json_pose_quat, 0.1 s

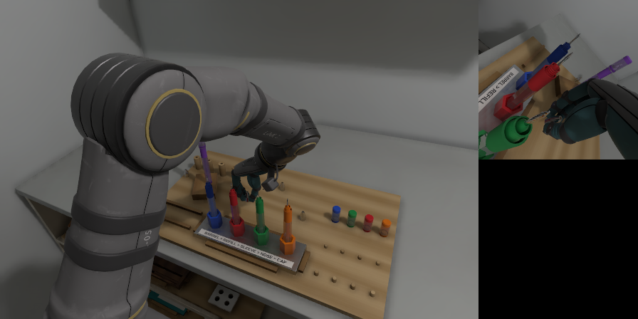R 452 30 891, 0 0 -100, 13 99 0, 5, tips 13 31 105, 20 48 105, 6 49 105. Base. Camera 23 -215 1354, 69 42 -59, 46 -89 -9
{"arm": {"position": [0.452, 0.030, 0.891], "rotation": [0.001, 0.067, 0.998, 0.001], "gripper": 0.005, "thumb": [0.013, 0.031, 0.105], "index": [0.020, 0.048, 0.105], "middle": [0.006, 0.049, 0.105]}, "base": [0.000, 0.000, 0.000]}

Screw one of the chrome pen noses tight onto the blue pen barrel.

{"arm": {"position": [0.442, 0.042, 0.931], "rotation": [0.000, -0.090, 0.996, 0.009], "gripper": 0.000, "thumb": [0.014, 0.042, 0.101], "index": [0.019, 0.042, 0.103], "middle": [0.005, 0.042, 0.103]}}
